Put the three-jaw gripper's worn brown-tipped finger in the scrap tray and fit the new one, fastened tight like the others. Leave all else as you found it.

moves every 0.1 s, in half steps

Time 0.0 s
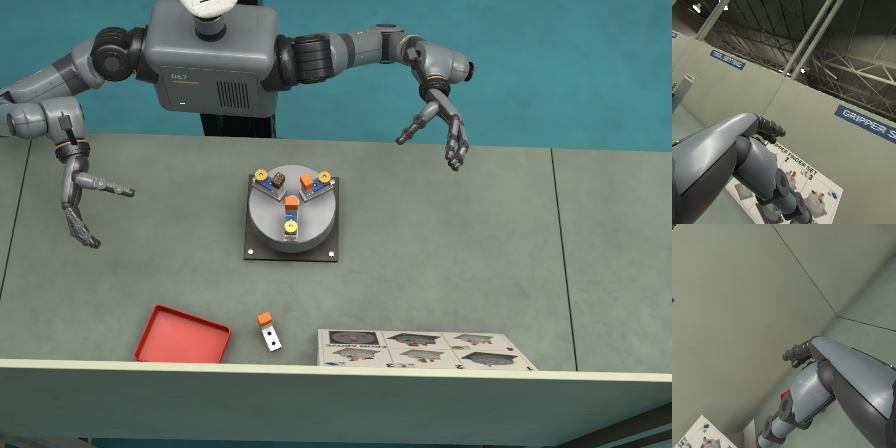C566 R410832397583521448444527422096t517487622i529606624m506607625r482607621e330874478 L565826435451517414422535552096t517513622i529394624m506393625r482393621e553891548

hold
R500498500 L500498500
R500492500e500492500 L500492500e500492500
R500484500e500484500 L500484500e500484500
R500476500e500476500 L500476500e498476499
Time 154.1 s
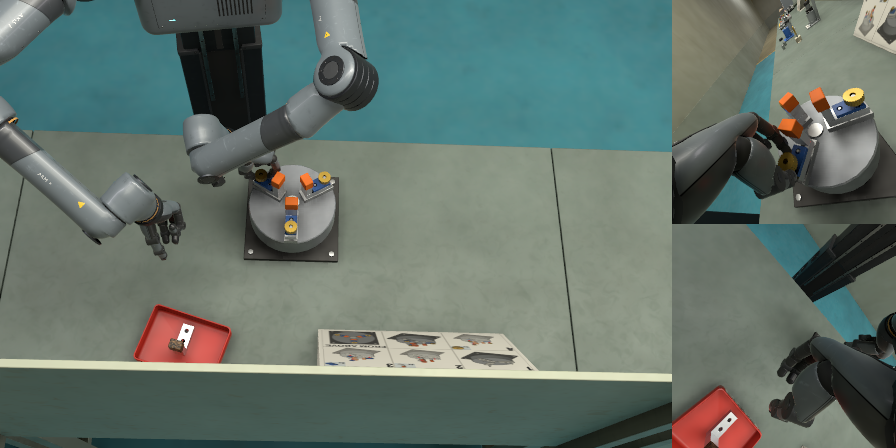C566 R434857392516585450514548587033t516522623i526572625m506572624r487541566e358770434 L478873442500600500405500468009t516471623i525434624m506456566r487459559e521773439

L501498503500496500500t501496499i500503499m500500501r500500501
L501498503500486500500t500501500i500499500
L499498502500452500500t500501500i500499500
L500500500500416500500t500501500i500498500
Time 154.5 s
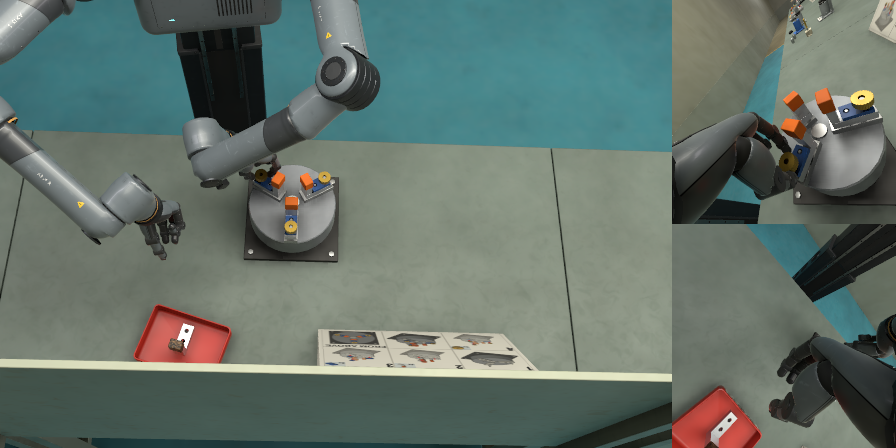C566 R434857392516585450514548587033t516522623i526572625m506572624r487541566e358770434 L478873443500600500411500453012t516473623i525432625m506456567r487459559e523774439

L499500497500400500500t500502500i500498500
L500500496500396500500
L500500496500396500500i500501500
L500500496500396500500
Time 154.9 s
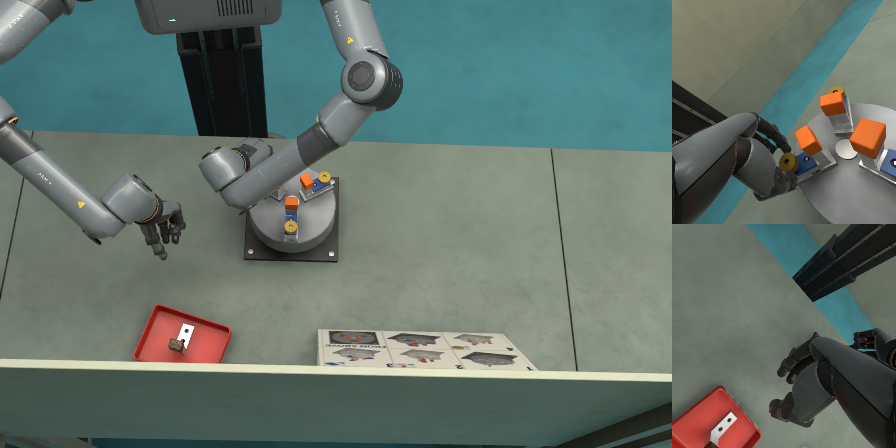C566 R434857392516585450514548587033t516522623i526572625m506572624r487541566e358770434 L478872442501600500467500406015t516474623i526430625m506456567r487459559e535781443

L499500497499396502500t501503500i500501500m500500503r500501503
L499500497499404502500i500499500m500500505r500501505e571508541
L499500497499438502500
Lm500500503r500500503
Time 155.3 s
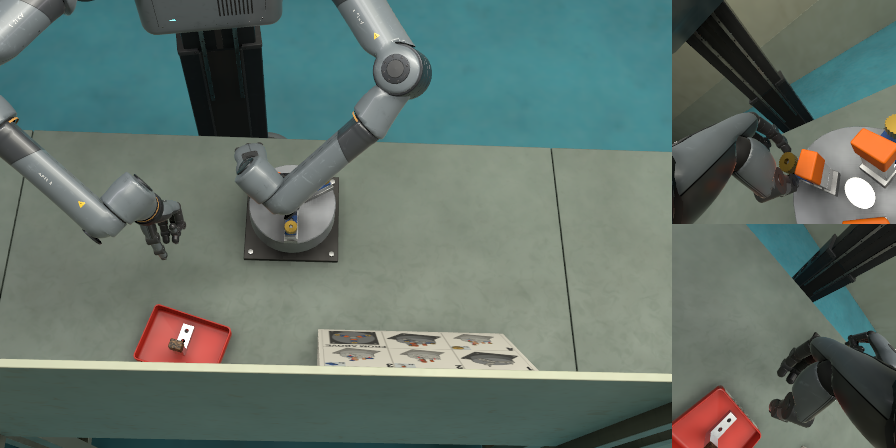C566 R434857393516585450514548587033t516522623i526572625m506572624r487541566e358770434 L478872441500600500528500404017t517477623i526431625m506456571r487460563e548783450

Lt500501500i500499500m500500503r500499502
L496500498500500500500
L498500499r500500501
Lt500497500i500501500r500500501
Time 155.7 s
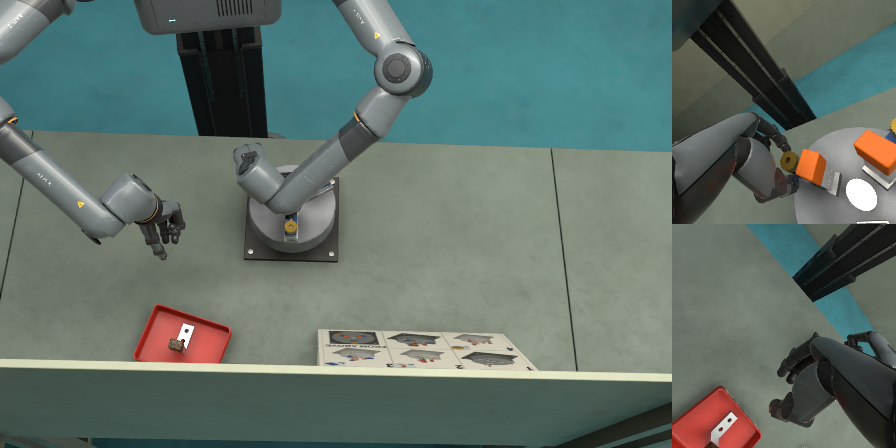C566 R434857392516585450514548587033t516522623i526572625m506572624r487541566e358770434 L477873441500600500532500405018t517478623i526429625m506456575r487460566e548783451

L504500502t500495500i500503500
L502500501500502500500i500503500
Lt500496500i500504500
L498500499500504500500t500497500i500504500
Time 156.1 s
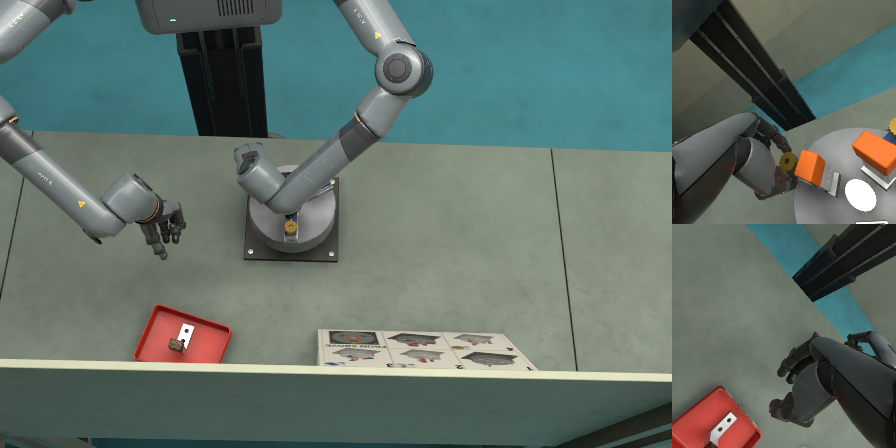C566 R434857393516585450514548587033t516522623i526572625m506572624r487541566e358770434 L477873441500600500531500405012t517473623i525432625m506456575r487460567e548783451

L500500500t500501500i500499500
L500500500500510500500t500495499i499505499m500500499r500500499
L501500503500542500500t501489497i499512497m500500497r500500497
L500500504500576500500t502484496i499516495
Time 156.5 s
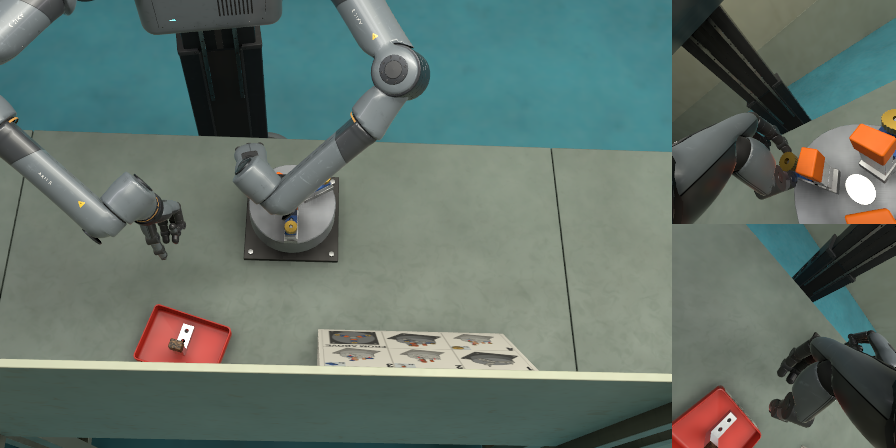C566 R434857393516585450514548587033t516522623i526572625m506572624r487541566e358770434 L477873441500600500524500403011t517472623i525433625m506456574r487460566e545783449

L500500504500598500500m500500497r500500497
L500500504500604500500t502486496i499513496m500500497r500500497
L501500503498604499500t502488497i499511497m500500497r500500497e430472469
L503500504498606499500t503487496i499513496m500500497r500500497
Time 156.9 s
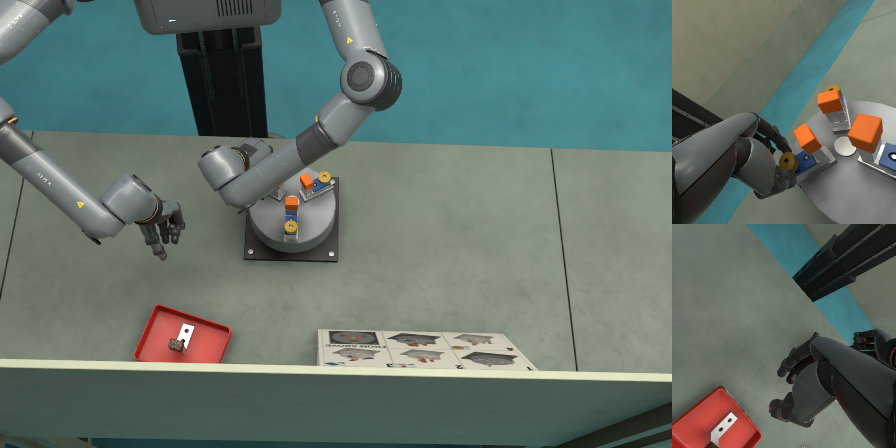C566 R434857392516585450514548587033t516522623i526572625m506572624r487541566e358770434 L478873442499600500446500416009t516471623i525434625m506456569r487460561e531779442

L503500504501606498500t503485496i499515495m500500497r500500497
L503500504501598498500i499516495m500500497
L502498501500562500500m500500497r500499498
L500498500500522500500
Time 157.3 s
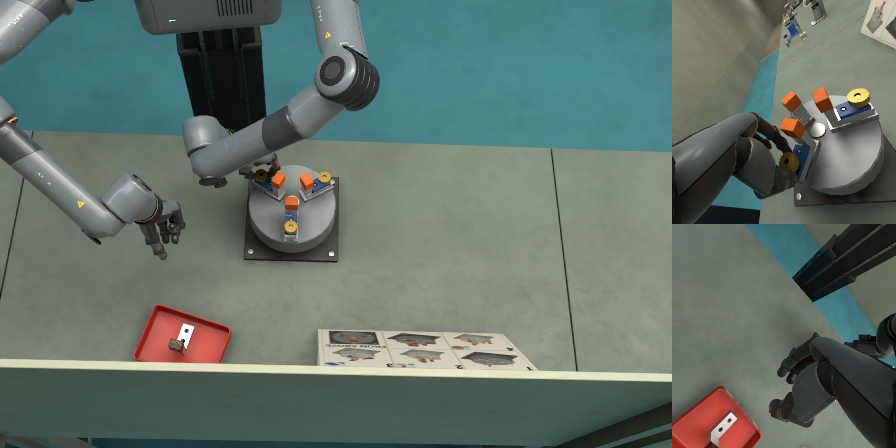C566 R434857392516585450514548587033t516522623i526572625m506572624r487541566e358770434 L478873443500600501406500467009t516471623i525434625m506456565r487459558e521773439

hold
Lm500499499r500499499
L500500500
Lt503489497i499510497m500499499r500499499
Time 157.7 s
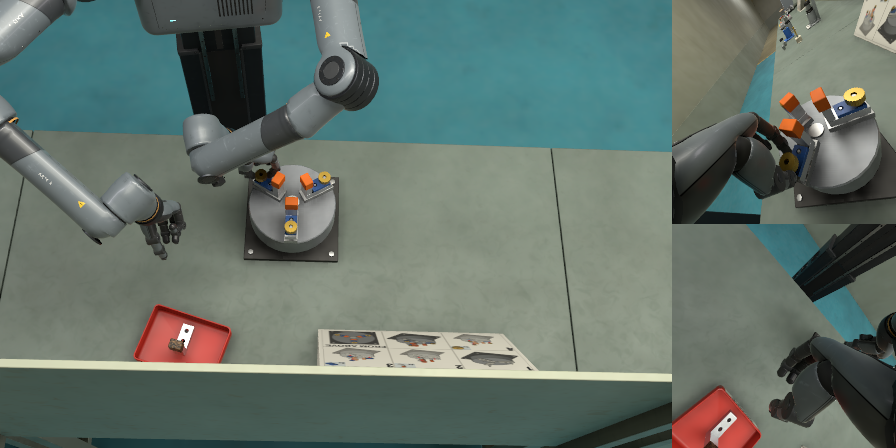C566 R434857392516585450514548587033t516522623i526572625m506572624r487541566e358770434 L478873443500600501405500468010t516471623i525434625m506455564r487458557e521773439

Lt502494499i499506499
hold
Li499507498
L498500499
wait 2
L500500500500496500500t501497499i499504499
